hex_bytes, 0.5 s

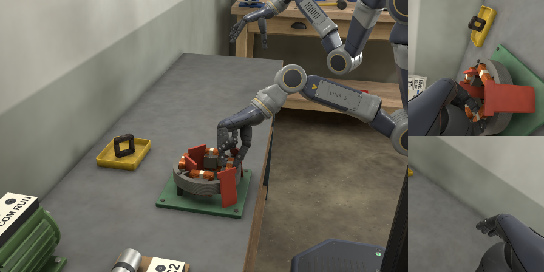R 163 392 1494, -17 97 -15, -98 -16 9, 96, tips 15 -12 123, 21 106 124, 4 106 125, -13 107 122, -28 104 102. L 65 508 857, -13 85 -50, 98 3 -21, 3, tips 16 -34 124, 16 -58 125, 6 -45 63, -10 -43 56, -22 -42 51. Base. Camera 1394, 0 46 89, 100 -1 0

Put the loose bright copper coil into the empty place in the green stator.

8008008008008008000008008008008008008008008008008008008008008008007FF8107FB800800800FB47EF8938287EC76E835800800800800800800800800800800800800
